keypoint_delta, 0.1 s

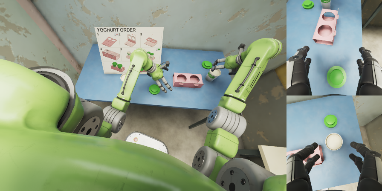R 479 524 435, 11 91 40, 97 0 -26, 85, tips 18 -50 147, 18 50 147, -18 50 147, -18 -50 147. L 143 576 392, 64 77 4, 5 0 -100, 126, tips 19 73 147, 18 -74 147, -18 -74 147, -18 74 147. Base. Camera 677, 0 90 44, 100 0 0

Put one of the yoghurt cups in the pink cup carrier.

R503523510495500501504500498t500500500i500500500m500500500r500500500 L500500500t500500500i500500500m500501500r500500500 B500500500
